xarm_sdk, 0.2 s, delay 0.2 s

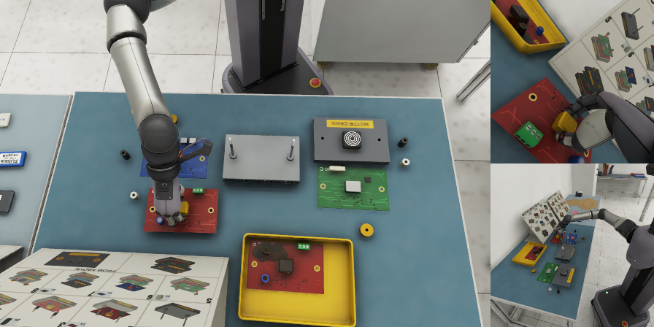R 464 -540 32, 0 0 -100, 86 -52 0, 23, tips 12 20 104, 20 55 105, 6 55 105, -9 34 50. Base. Camera 711 -471 775, -34 13 -93, 47 88 -5
arm.set_servo_cartesian([464.4, -540.1, 32.3, 180.0, 0.0, 58.9])
arm.set_gripper_position(238)
arm.move_thumb(12.2, 19.9, 104.2)
arm.move_index(20.0, 54.8, 105.4)
arm.move_middle(5.9, 55.4, 104.9)
arm.move_ring(-8.6, 33.8, 49.5)
base.move(0.0, 0.0, 0.0)

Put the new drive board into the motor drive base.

arm.set_servo_cartesian([460.5, -499.0, 119.5, 180.0, 0.0, 59.0])
arm.set_gripper_position(82)
arm.move_thumb(14.5, 41.8, 97.4)
arm.move_index(18.2, 42.2, 101.5)
arm.move_middle(4.7, 46.4, 100.9)
arm.move_ring(-8.6, 34.8, 47.5)
